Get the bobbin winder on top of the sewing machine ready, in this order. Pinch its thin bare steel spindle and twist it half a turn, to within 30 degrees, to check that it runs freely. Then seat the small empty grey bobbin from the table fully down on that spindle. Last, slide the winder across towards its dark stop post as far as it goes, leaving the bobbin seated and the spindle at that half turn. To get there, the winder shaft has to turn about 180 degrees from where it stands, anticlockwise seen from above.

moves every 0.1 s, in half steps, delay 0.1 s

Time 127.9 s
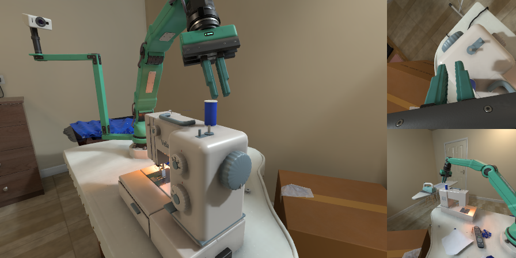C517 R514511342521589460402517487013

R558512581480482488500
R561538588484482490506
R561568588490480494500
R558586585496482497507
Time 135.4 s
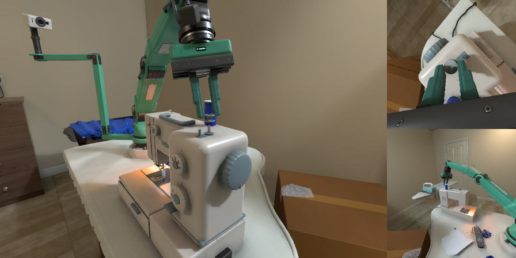C517 R507520334514594469401511490019

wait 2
R501502502503500501500
R500504504505500502500
R501506506505500502500
R501508506506500503500
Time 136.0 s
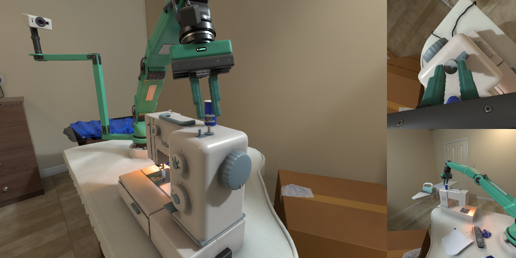C517 R507521335514595470401511490019

R501510506506500503500
R500512504
R501512502
R500512500
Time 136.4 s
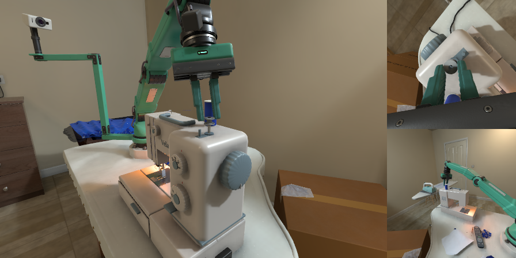C517 R507522336512596473401510490019

R500512500
R500512500
R500512500
R500512500
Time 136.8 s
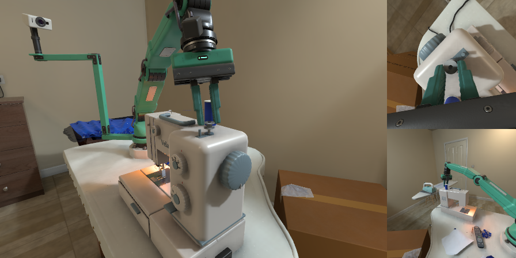C517 R507524336512596474401510491019

R500510500
R500508500
R500506500
hold
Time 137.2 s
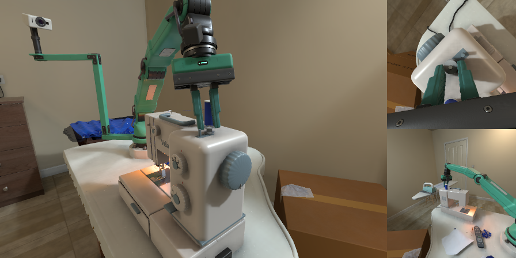C517 R507526336512596474401510491019

hold
R500504500500500500510
R500504500500500500506
hold
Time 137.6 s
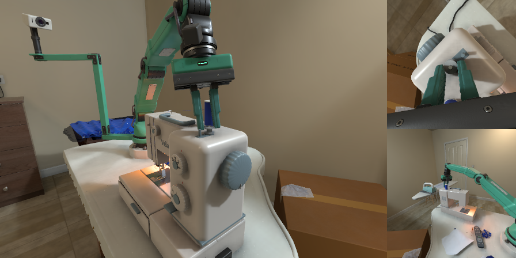C517 R507526336512596473401510490022

hold
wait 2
R500494500
R500488500
R499480498497498499500
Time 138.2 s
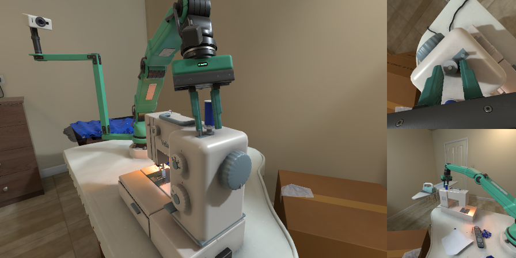C517 R507527336512596473401510490025

R497474499496496500500
R492476497488490499500
R486482498485484501494
R480492497479476502500
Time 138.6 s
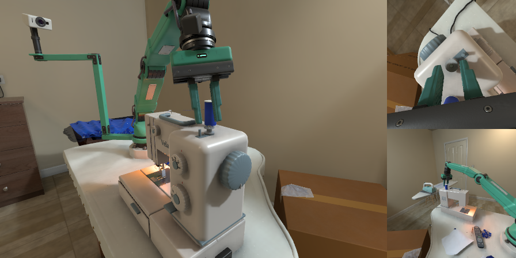C517 R507523335513595471401510487025

R476496497477474503500
R474502498475474504494
R477504499476476506500
R484510499482480505495
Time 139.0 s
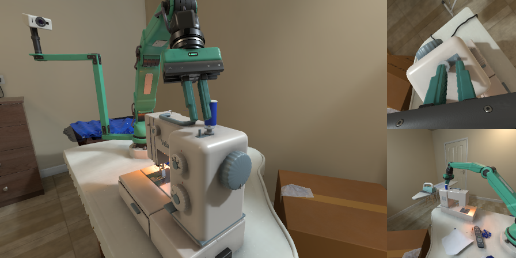C517 R503522335517590460404506472015

R488516499488486504500
R495522498494494501497
R498522496
R501518497500500500497
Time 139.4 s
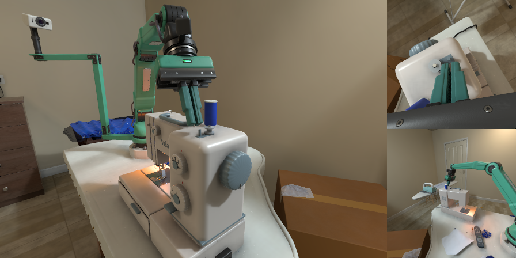C517 R501524335519587454407500462003

R499512498
hold
R500502500
hold
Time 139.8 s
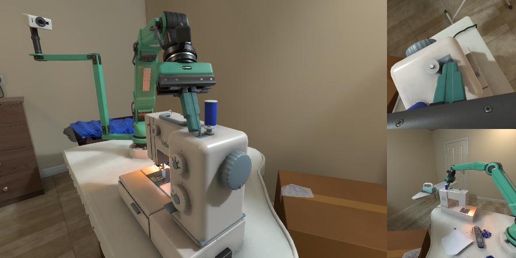C517 R501527334519587454407500462000

hold
R502500499
R503500496
R503500494
R505500493
R507500492500498500500
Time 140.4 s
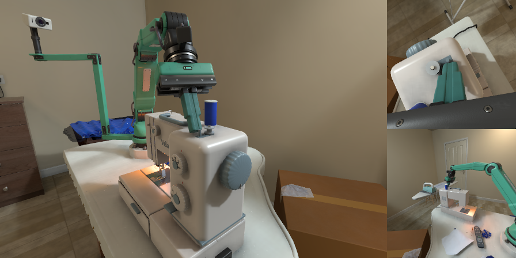C517 R501527334519587454407500462000

R508502489
R508502489
R507502492
hold
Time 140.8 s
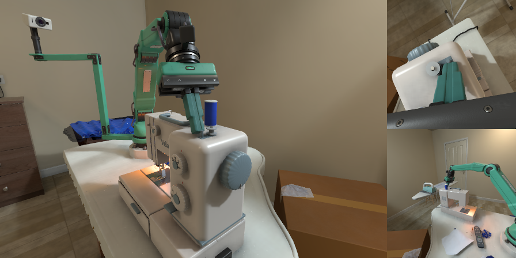C517 R502527332519587454408500461000

R504500495
hold
R504500495497500499500
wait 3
R503498496
R502494499
R499484503
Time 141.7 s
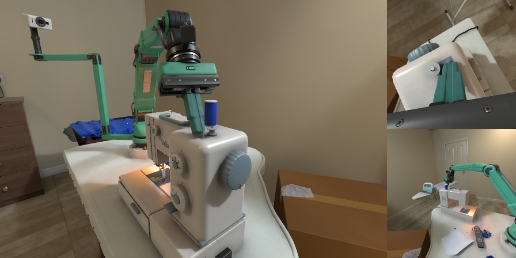C517 R502527332519587455408500462000

R497470506497500499518
R494452510497500499500
R493438513497500499540
R492428515495500498530
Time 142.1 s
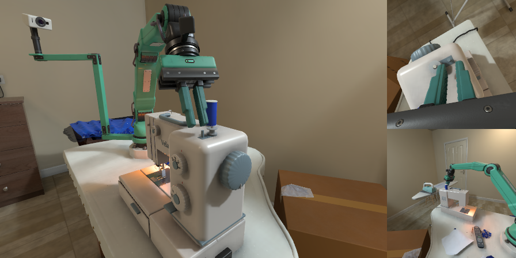C517 R502523333519586454408500461018

R491426518494500497521
R493438517494500497500
R495456512
R497478506
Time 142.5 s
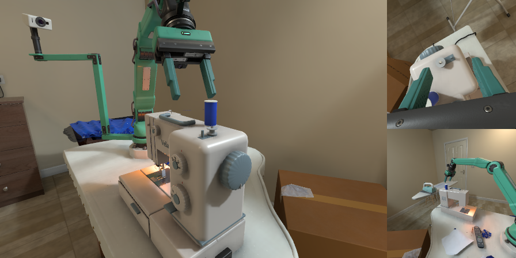C517 R500510336521584450408500462060

R499490503
hold
hold
hold
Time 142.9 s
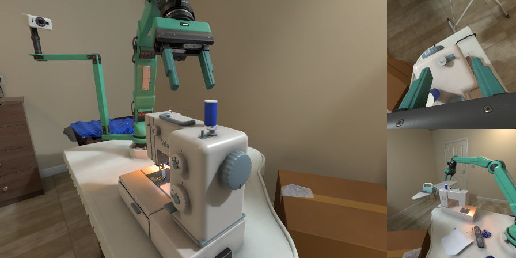C517 R500507337521584450408500462060

hold
hold
hold
hold
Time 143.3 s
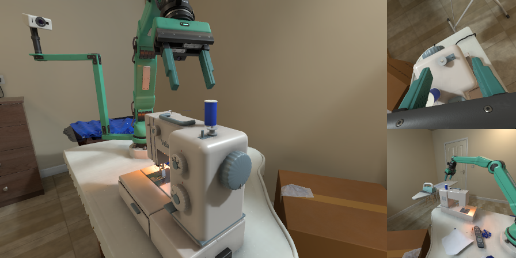C517 R500507337521584450408500462060

hold
hold
hold
hold
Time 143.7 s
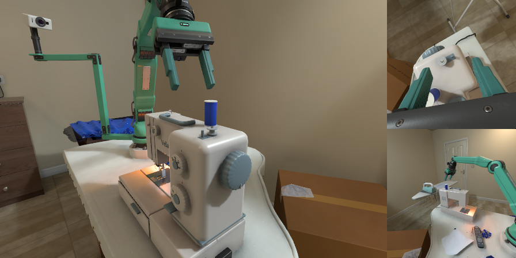C517 R500507337521584450408500462060

done
